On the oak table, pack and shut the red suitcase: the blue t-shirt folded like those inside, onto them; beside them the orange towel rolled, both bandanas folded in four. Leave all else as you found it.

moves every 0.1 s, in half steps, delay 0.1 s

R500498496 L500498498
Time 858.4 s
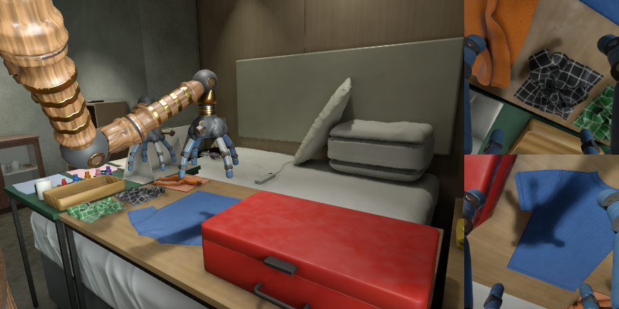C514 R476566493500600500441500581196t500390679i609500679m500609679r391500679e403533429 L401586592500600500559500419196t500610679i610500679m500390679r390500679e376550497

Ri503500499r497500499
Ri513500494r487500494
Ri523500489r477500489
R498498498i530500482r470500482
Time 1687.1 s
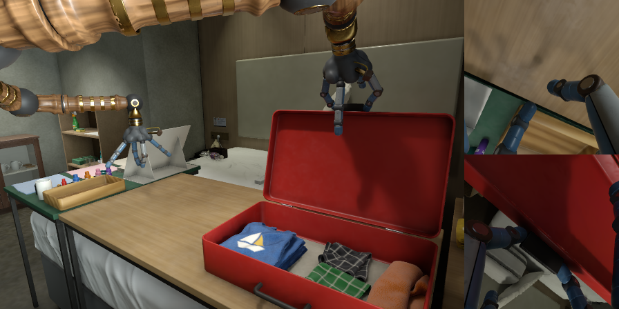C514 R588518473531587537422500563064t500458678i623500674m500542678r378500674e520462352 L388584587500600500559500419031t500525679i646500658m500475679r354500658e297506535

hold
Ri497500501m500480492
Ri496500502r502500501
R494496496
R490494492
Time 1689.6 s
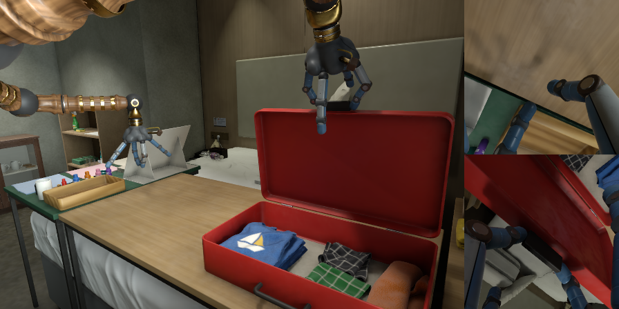C514 R566514447528590534423500563064t500458678i616500677m500542678r383500677e515456323 L388584587500600500559500419031t500525679i646500658m500475679r354500658e297507535

R477502475
R475502475e495500482
R475504475e495498484
R475504475e495500484
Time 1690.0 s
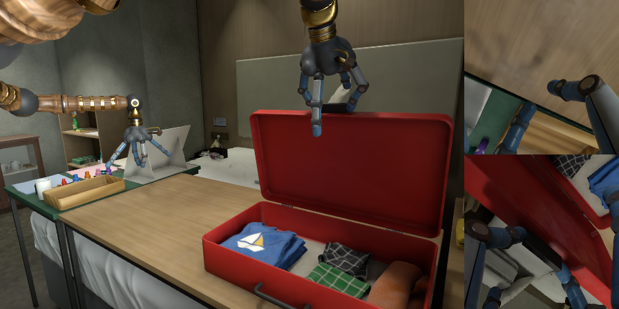C514 R562515441528590534423500563064t500458678i616500677m500542678r383500677e513455317 L388584587500600500559500419031t500525679i646500658m500475679r354500658e297506535

R475504475
R477504475498500502500t500516494i499500500m500479492r501500500
R477506477
R477506477
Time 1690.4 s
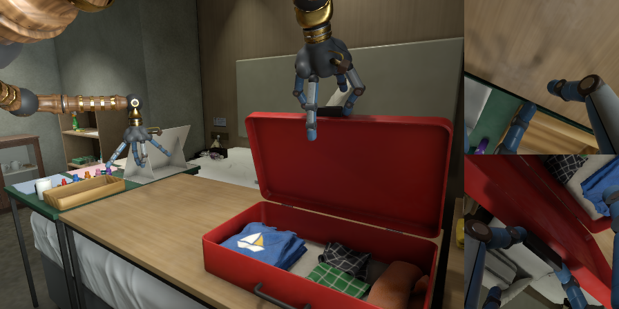C514 R557516436528590533423500564064t500458678i615500677m499541678r384500677e511455311 L388584587500600500559500419031t500525679i646500658m500475679r354500658e297506535

R477506475500498502500
R477508475e493500484
R477508475500500502500e493500484
R477508475m501480492
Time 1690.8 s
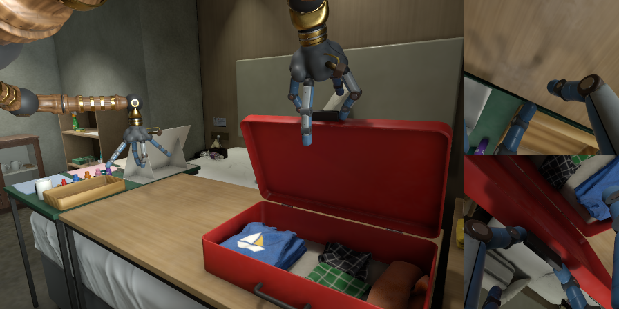C514 R553518430527590533423500563064t500458678i615500677m499541678r384500677e509456305 L388584587500600500559500419031t500525679i646500658m500475679r354500658e297507535

R477510477498500502500
R477510477
R477510477
R477512477t500515495m501481493
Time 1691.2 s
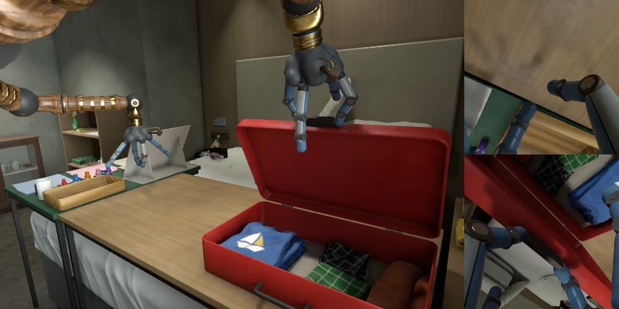C514 R548521425527591532423500564064t500458678i615500677m499541678r384500677e507457300 L388584587500600500559500419031t500525679i646500658m500475679r354500658e297507535

R477512477e493504486
R477512477e493502488
R479512479m501483493
R481512481t500514495m501484494
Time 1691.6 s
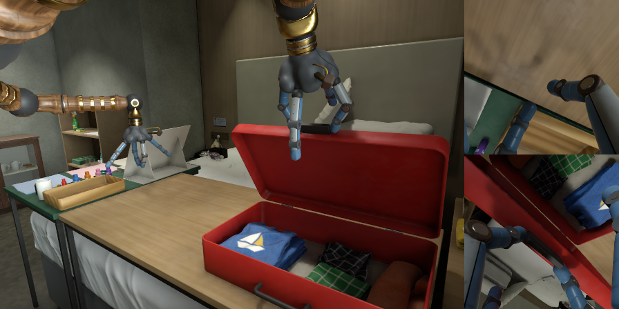C514 R544524420527591532423500564063t500458679i615500677m499541678r384500677e504458295 L388584587500600500559500419031t500525679i646500658m500475679r354500658e297507535

R485508485m501485494
R488504491t500513495
R494502496t500495502i516500491m501507503r484500492
Ri531500480m500513506r470500481
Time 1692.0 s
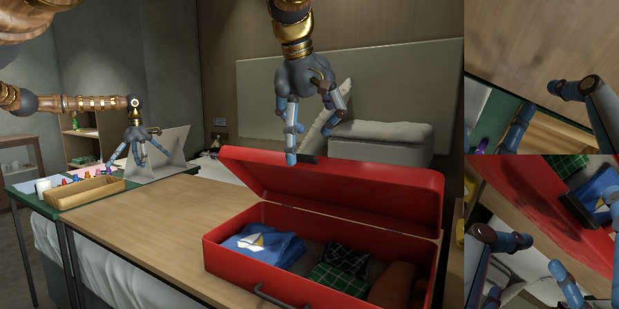C514 R542526418526591532423500563043t500468675i619500675m500530674r380500675e503459293 L388584587500600500559500419031t500525679i646500658m500475679r354500658e297507535

hold
hold
hold
R498498498
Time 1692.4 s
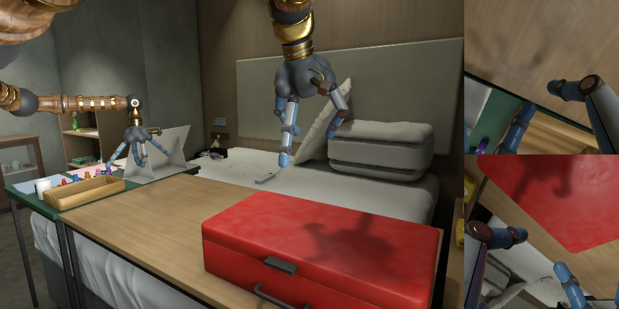C514 R542526418526591532423500563062t500459679i645500658m500540679r355500658e503459293 L388584587500600500559500419031t500525679i646500658m500475679r354500658e297507535

R498498496
R500498496498500500500
hold
hold
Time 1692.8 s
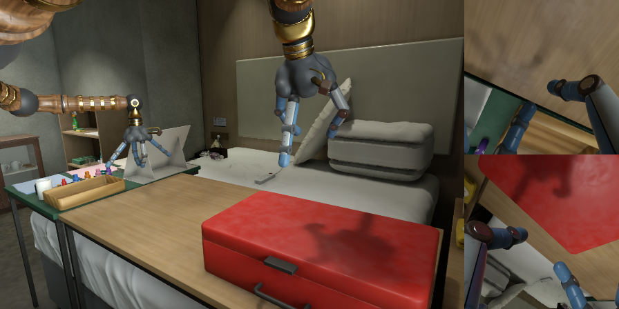C514 R542526418526591531423500563062t500459679i646500658m500541679r355500658e503459293 L388584587500600500559500419031t500525679i646500658m500475679r354500658e297507535

hold
R496498500t500497500m500503500 L498496496t500502500m500498500
R494498500t500491500m500509500 L496494492t500508500m500492500
R492496498500500502500t500486500m500514500 L497494488t500513500m500487500
R492494498498500502500t500484500m500517500 L495492486t500516500m500483500
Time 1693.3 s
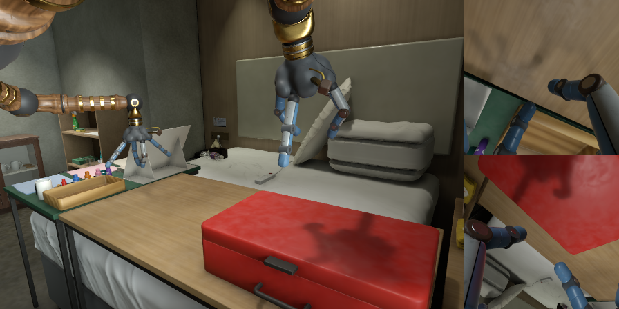C514 R542526418526591531423500563074t500453679i646500658m500546679r355500658e503459293 L388583586500600500559500419041t500530679i646500658m500470679r354500658e296507535

R492494498t500483500m500518500 L495490482t500517500m500482500
R490496498498500502500t500483500m500518500 L495488480t500517500m500482500
R490496498t500483500m500518500 L495488480t500517500m500482500
R492494498498500502500t500483500m500518500 L495488480t500517500m500482500
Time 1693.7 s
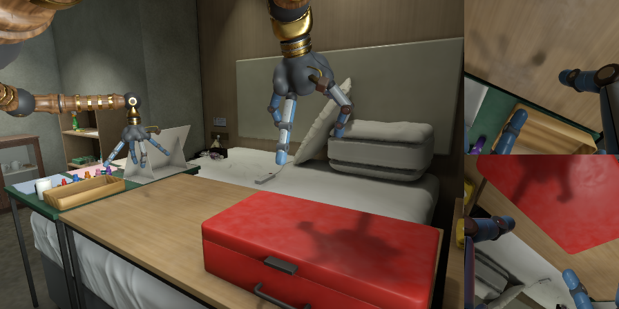C514 R540525417525592530423500563118t500431679i646500658m500568679r355500658e503458293 L387581582500600500559500419084t500553679i646500658m500449679r354500658e293507534

R492494498496500502500t500483500m500518500 L497488480t500517500m500482500
R490494498498500502500t500483500m500518500 L497488480t500517500m500482500
R490494498498500504500t500484500m500518500 L495488480t500517500m500482500
R490494498t500485500m500517500 L495488480t500517500m500482500
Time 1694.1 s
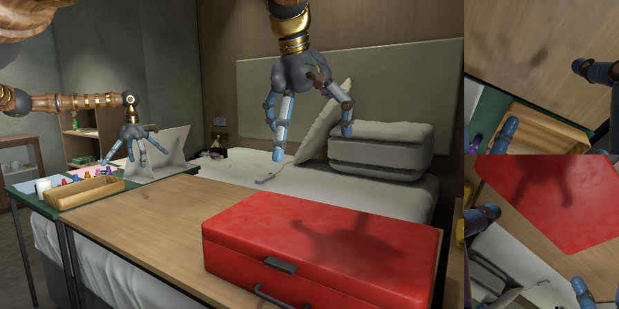C514 R539524417523593528423500563164t500408679i646500658m500591679r355500658e503456294 L387579578500600500559500419129t500575679i646500658m500426679r354500658e291507534

R490494498498498502500t500488501m500516500 L495488478t500517500m500482500e498492502
R490496498498498502500t500493501 L495490478t500516500m500482500
R492494498498500502500t500493500 L495488480t500514500m500482499
R490494498496500502500t500496499 L495490480t500514499m500484499
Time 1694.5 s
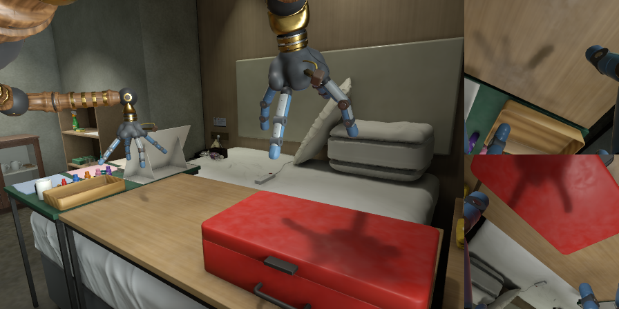C514 R537524417521594527422500563196t500393680i646500658m500610679r355500658e504455295 L386577573500600500559500419175t500598680i646500658m500403680r354500658e289506534

R490494500t500499499 L495488480
R490494500498500502500 L497488480t500504500m500496500
R490494498 L497488480t500502500
R492494498498500502500 L495488480
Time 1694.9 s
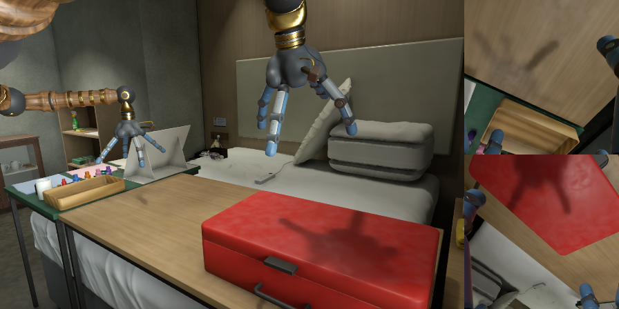C514 R535523417520595525422500563196t500391679i646500658m500610679r355500658e504454296 L385575569500600500559500419196t500609679i646500658m500390679r354500658e287505533

R490496498498500502500 L495488478
R490496498498500502500 L495488480
R490494498498500502500 L495490480
R492494498496500504500 L495490480
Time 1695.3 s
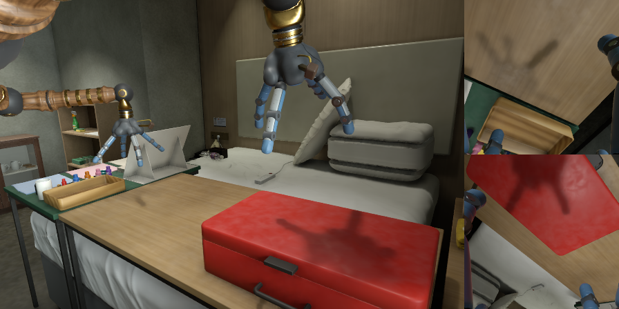C514 R534522416519595523422500563196t500391679i646500658m500610679r355500658e504453297 L385572565500600500559500419196t500610679i646500658m500390679r354500658e285505533

R490496498 L497488480
R490496498498500502500 L497488480e498492502
R490494498498500502500e502486508 L495488478
R492494498498500502500e503488512 L495488480
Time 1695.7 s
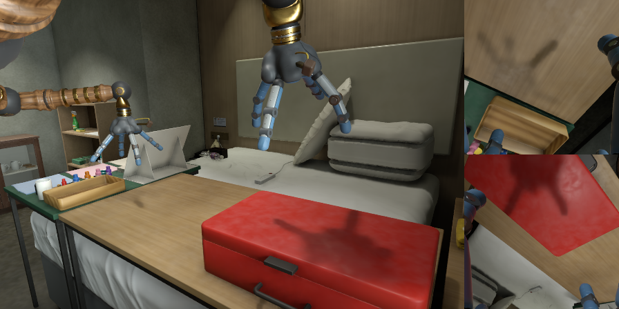C514 R532521416517596521422500563196t500391679i646500658m500610679r355500658e504451298 L384570560500600500559500419196t500610679i646500658m500390679r354500658e283504532

R490494498498500502500 L495488480
R490494498498500502500 L495488480
R490494498498500502500 L495488480
R490496498498500502500 L495488480
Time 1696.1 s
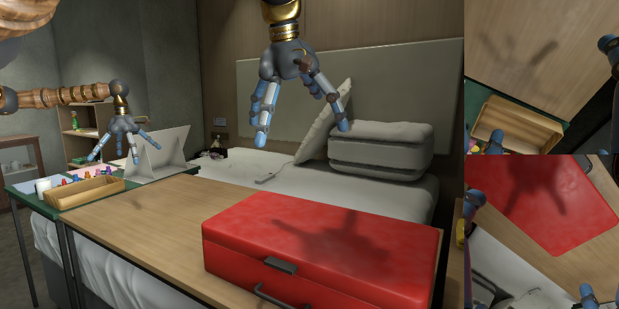C514 R530520416515597520422500563196t500391679i646500658m500610679r355500658e504450298 L383568556500600500559500419196t500610679i646500658m500390679r354500658e282504532

R490496498496500502500 L495490480
R492494498 L497490478
R492494498498500502500 L497490480
R492496498 L495490484
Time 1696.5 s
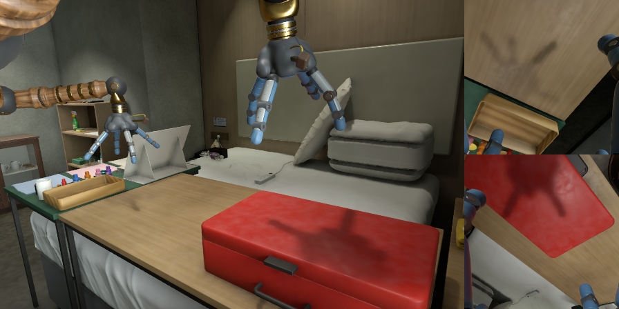C514 R529520415514597518422500563196t500391679i646500658m500610679r355500658e504449299 L383565552500600500559500419196t500610679i646500658m500390679r354500658e281504532

R494496500498500502500 L497492488
R494496500 L498494492
L498498496
hold
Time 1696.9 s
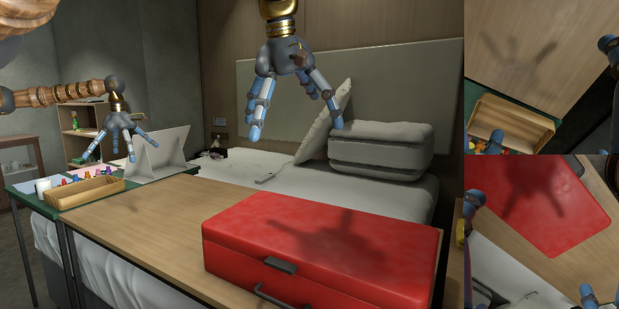C514 R528519415513598516422500563196t500391679i646500658m500610679r355500658e505448300 L383564550500600500559500419196t500610679i646500658m500390679r354500658e280504531

hold
L498498498
R498498498
hold
hold
L496498500
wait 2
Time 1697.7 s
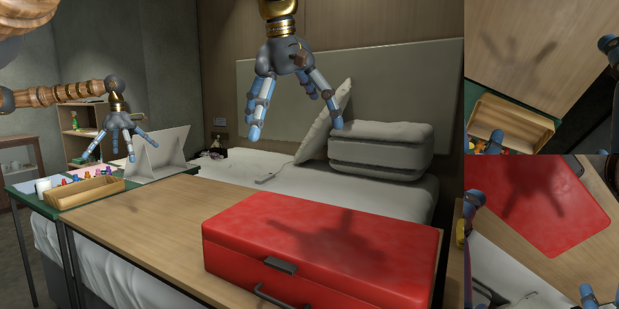C514 R528519415513598516422500563196t500391679i646500658m500610679r355500658e505448300 L382564550500600500559500419196t500610679i646500658m500390679r354500658e280504531

L498500498
hold
hold
hold
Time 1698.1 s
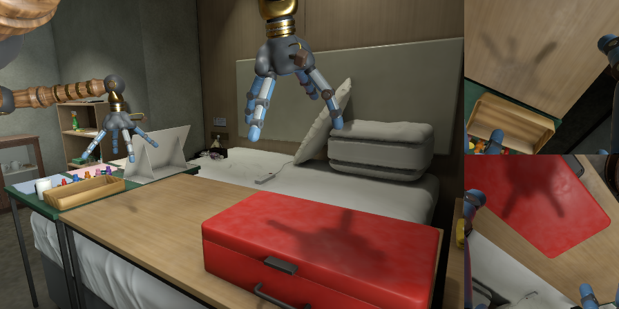C514 R528519415513598516422500563196t500391679i646500658m500610679r355500658e505448300 L382564550500600500559500419196t500610679i646500658m500390679r354500658e280504531

hold
hold
hold
hold
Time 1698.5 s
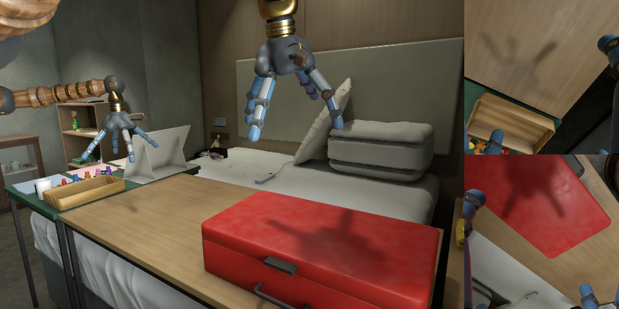C514 R528519415513598516422500563196t500391679i646500658m500610679r355500658e505448300 L382564550500600500559500419196t500610679i646500658m500390679r354500658e280504531

done
